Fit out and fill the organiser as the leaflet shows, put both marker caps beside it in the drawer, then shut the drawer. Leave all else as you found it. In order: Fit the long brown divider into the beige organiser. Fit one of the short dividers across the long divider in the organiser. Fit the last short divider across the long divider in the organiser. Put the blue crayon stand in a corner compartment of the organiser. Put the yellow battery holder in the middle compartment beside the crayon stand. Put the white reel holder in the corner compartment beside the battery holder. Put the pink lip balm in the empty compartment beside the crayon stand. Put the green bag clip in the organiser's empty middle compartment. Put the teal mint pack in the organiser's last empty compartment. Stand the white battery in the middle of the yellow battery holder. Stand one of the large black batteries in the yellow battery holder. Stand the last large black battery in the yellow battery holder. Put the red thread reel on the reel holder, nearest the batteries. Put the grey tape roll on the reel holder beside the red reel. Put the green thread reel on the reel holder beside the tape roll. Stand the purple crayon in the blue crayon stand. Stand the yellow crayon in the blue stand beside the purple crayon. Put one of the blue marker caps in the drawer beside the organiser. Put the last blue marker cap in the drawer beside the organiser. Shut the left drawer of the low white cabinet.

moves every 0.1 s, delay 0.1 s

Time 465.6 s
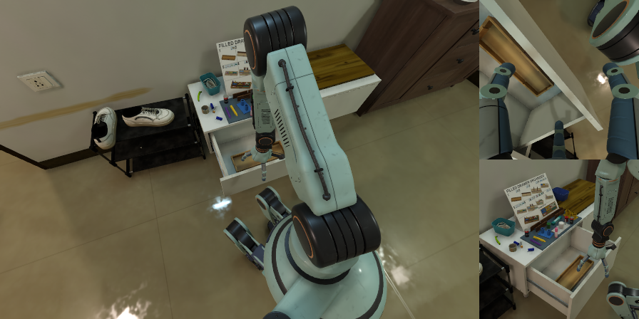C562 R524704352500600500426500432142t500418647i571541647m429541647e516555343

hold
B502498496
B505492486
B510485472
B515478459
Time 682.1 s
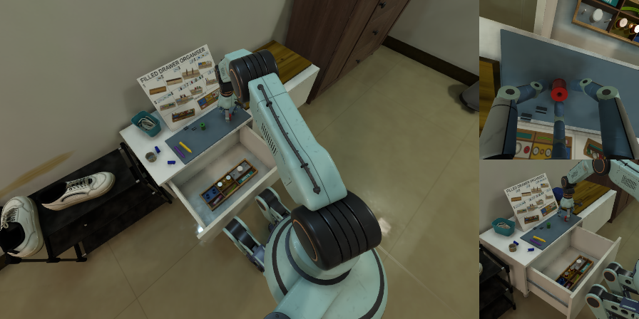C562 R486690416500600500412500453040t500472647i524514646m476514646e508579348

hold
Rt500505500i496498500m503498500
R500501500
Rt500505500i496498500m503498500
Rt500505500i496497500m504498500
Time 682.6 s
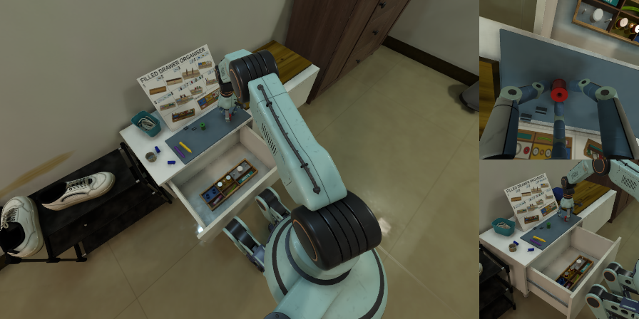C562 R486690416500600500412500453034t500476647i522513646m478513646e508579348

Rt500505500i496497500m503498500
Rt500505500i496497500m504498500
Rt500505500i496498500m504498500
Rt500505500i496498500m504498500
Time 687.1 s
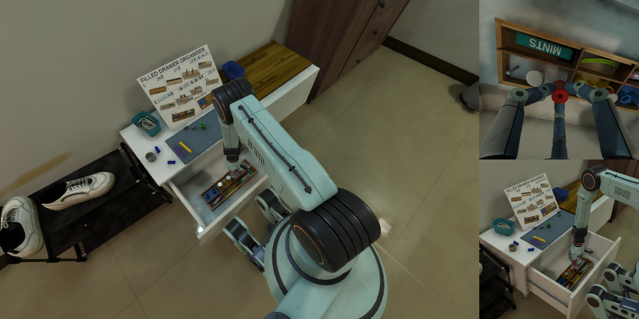C562 R492743359500600499411500454019t500484646i516509646m484510646e496594344

R500505500
R500505500
R500506500
R499506500
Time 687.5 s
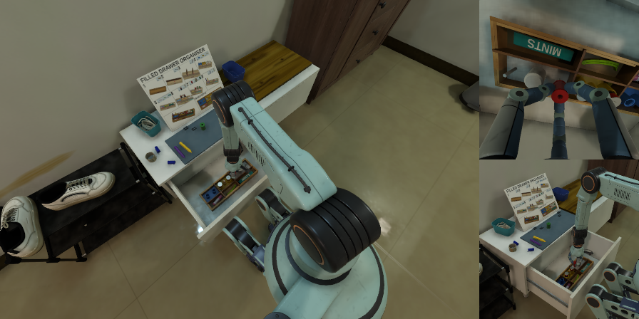C562 R492745359500600499411500454019t500484646i516509646m484510646e496597344

R499505500
R500505500
R500504501
R500502501
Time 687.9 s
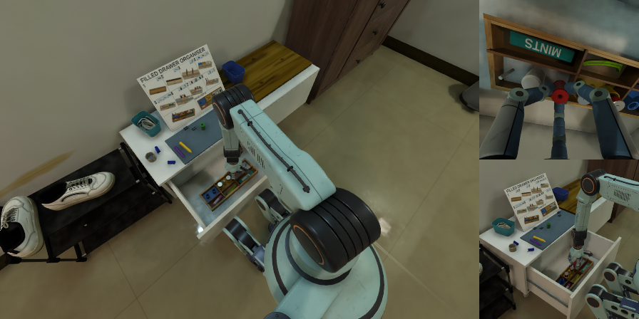C562 R492748359500600499411500454019t500484646i516509646m484510646e496599344

hold
R500500500
hold
Rt500504498i494496497m506497497
R500499500t500501500i499500500m501500500
Rt500498500i502501500m498501500
Rt500496500i503502500m496502500
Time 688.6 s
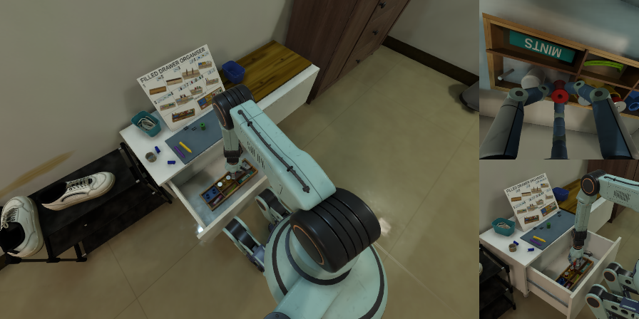C562 R492748359500600499411500454021t500483647i516509647m483510646e496600344

hold
Rt500497500m498501500
Rt500498500m501500500
Ri501500500m501500500
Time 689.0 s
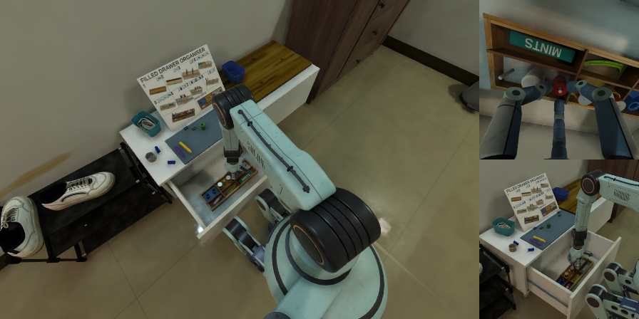C562 R492748359500600499411500454028t500479647i519511647m480512646e496600344

Rt500499500
R500495500t500499500m499500500
R500488500
R500475500
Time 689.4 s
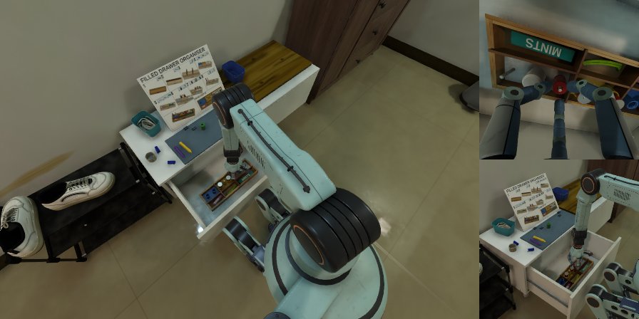C562 R492746359500600499411500454029t500477647i520511647m481512646e496599344

R500460500500501500500
R500450500500503500500
R501446500500503500500
R501446499500502501500
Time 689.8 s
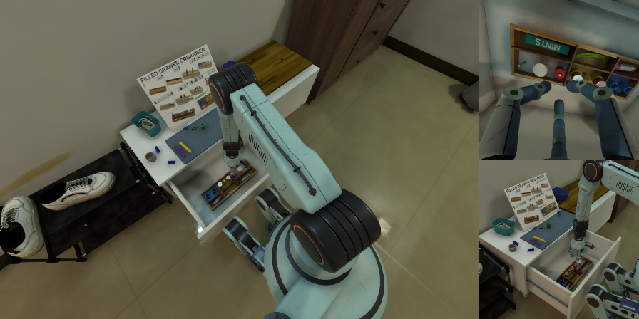C562 R492728360500600500410500457030t500477647i520511647m480512646e496583343

R501447499499502501500
R498446499499503500500
R493447499499503500500
R482452499499503500500
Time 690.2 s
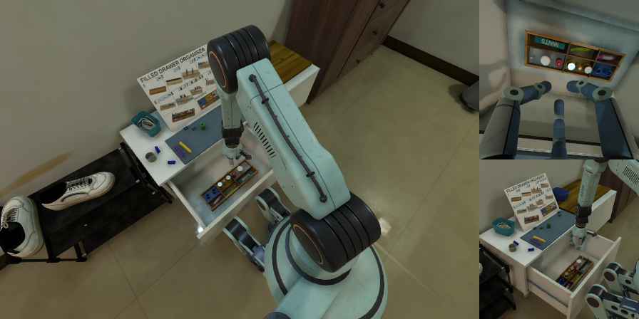C562 R491704359499600500408499460030t500477647i520511647m480512646e499561337

R469459499500504501500
R459468499500504501500
R453477498499503501500
R448485498499503501500
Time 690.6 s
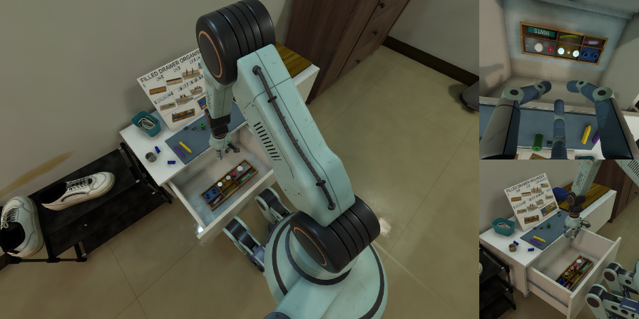C562 R476687359497600500406498465030t500477647i520511647m480512646e498547328

R446491498500503501500
R445494498500503501500
R445497498
R446499498500502501500
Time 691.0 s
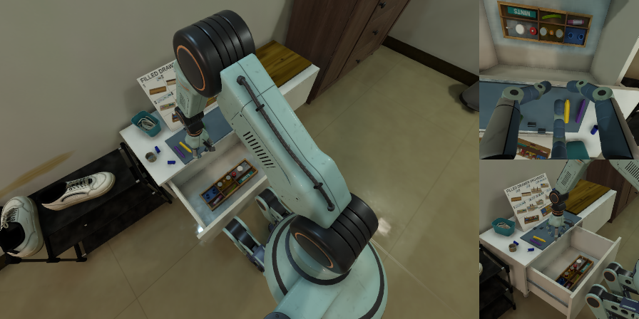C562 R453683358497600500405497469030t500477647i520511647m480512646e490548323

R446500498500503501500
R445500498500503501500
R446501498500503502500
R446501498
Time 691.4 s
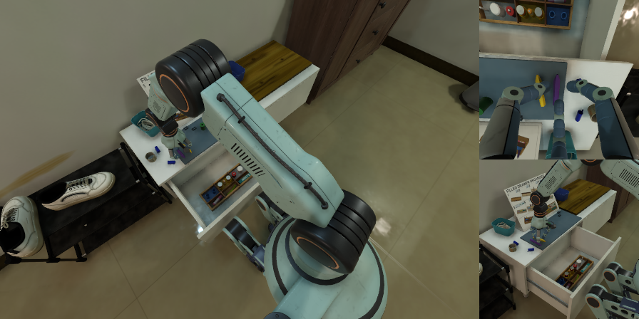C562 R429683357496600500404497473030t500477647i520511647m480512646e480557320

R448501498500502501500
R449501498500503501500
R451502498
R459503498500502502500
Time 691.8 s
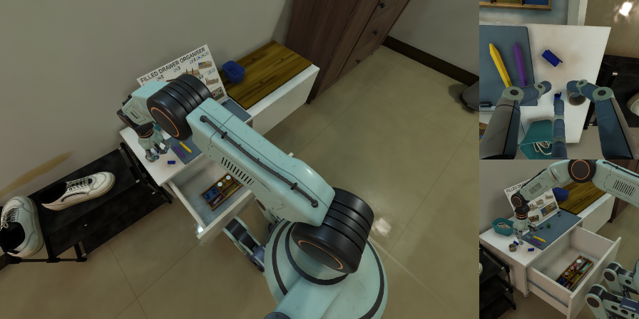C562 R407683356496600500403496477030t500477647i520511647m480512646e471572317

R471505499
R484504500
R494503500
hold
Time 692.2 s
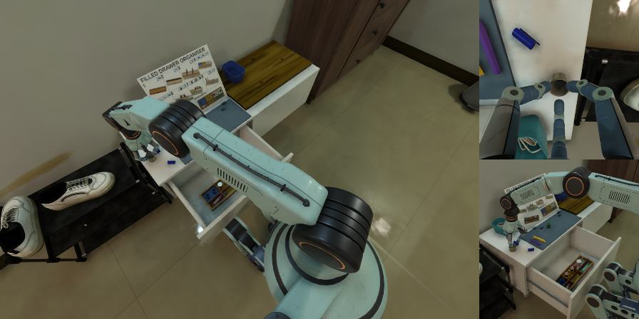C562 R396685356495600500403495478030t500477647i520511647m480512646e466586314

hold
hold
hold
R497507503t500488500i511506500m490506500
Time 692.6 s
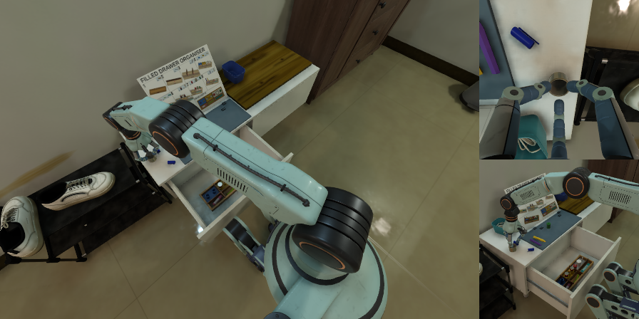C562 R396685356494600500403494478030t500477647i520511647m480512646e466586314

R495514505t500487500i511507500m489506500
R496517503
R499514501
R500509500
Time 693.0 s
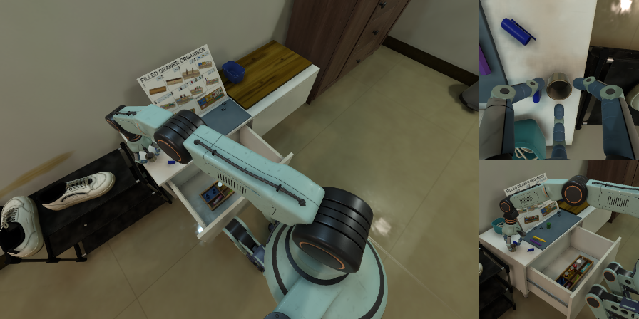C562 R394691357494600500403494478054t500465647i530517647m470517646e466594315

hold
hold
R500499500501500500500
hold
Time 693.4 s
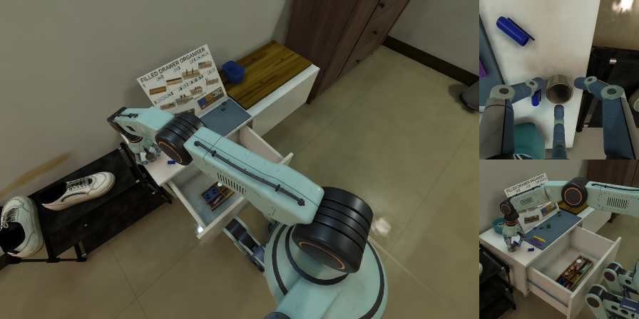C562 R394692357494600500403494478055t500464647i531518647m469518646e466596315

hold
R500501500t500505500i496497500m504498500
R500502500
Rt500505500i496497500
